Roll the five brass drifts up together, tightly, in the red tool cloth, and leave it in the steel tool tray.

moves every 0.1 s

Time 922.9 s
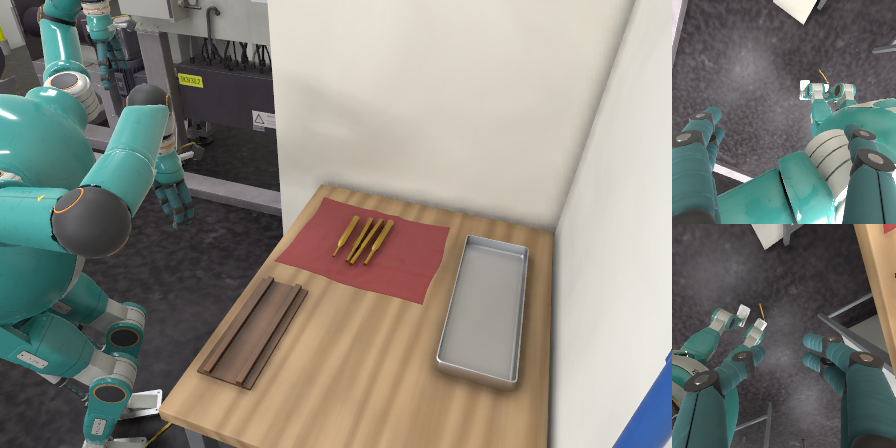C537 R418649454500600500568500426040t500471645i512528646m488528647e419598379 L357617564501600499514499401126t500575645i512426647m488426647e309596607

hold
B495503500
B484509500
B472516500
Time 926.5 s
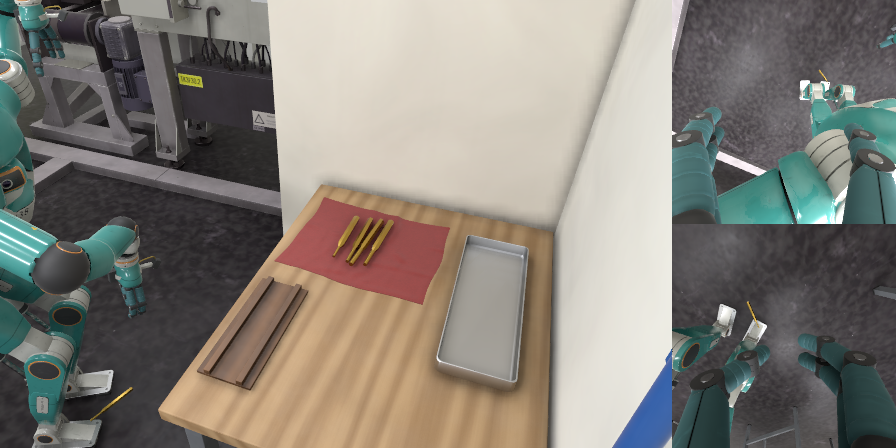C537 R366741479490599492562500422030t500476646i512523647m488523647e376652416 L306617585501600499514499401126t500575645i512426647m488426647e258596628

R499539501
R499521501
R500506500
hold
hold
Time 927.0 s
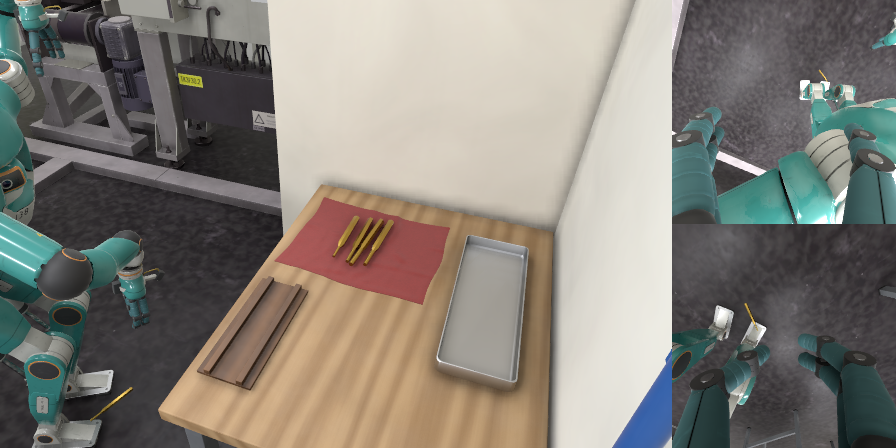C537 R366752480489599492562500421030t500476646i512523647m488523647e375658418 L306617585501600499514499401126t500575645i512426647m488426647e258596628

R500500500
R499503500 L500503500
R499509500500500501500e501510500 L501508500e501508500
R498514500e503517500 L501513500500500501500e503515500
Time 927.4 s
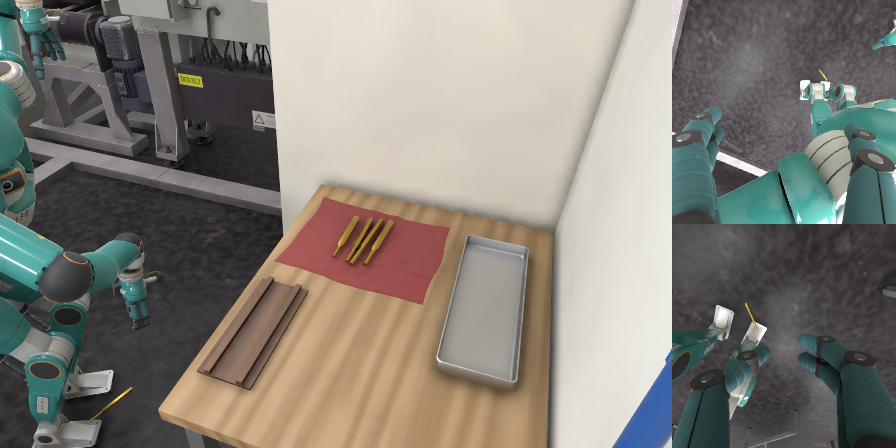C537 R365755479488599492562501421030t500476646i512523647m488523647e375660418 L306620585500600499514499401126t500575645i512426647m488426647e257597628

R499518500e504521499 L501517500e502519498
R501520500e503523499 L500521500e498521497
R500525499e501526500 L500525500e495523497
R500525500e501525501 L500525500e494522497
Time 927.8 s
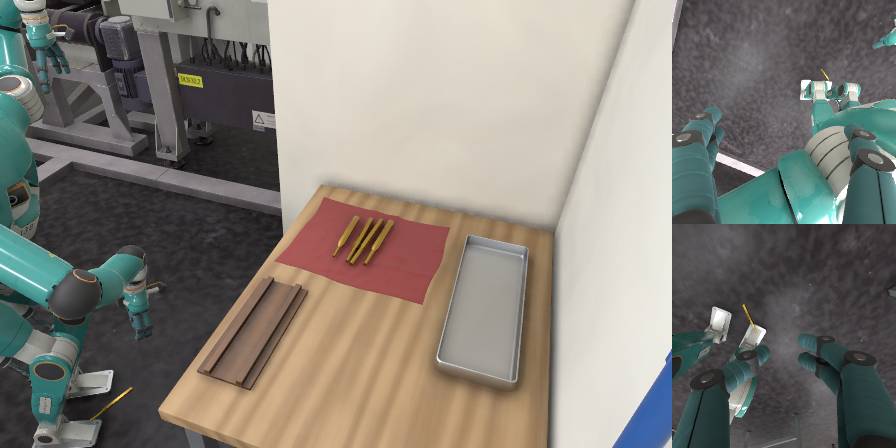C537 R365765479488599492562501421030t500476646i512523647m488523647e376670418 L306630585500600499514500401126t500575645i512426647m488426647e257607627

R500522500e502523501 L500522500e496521497
R500519500e502522500 L500520500e498521498
R500520500e502522500 L500520500e499521498
R501520500e502522500 L500520500e499521498
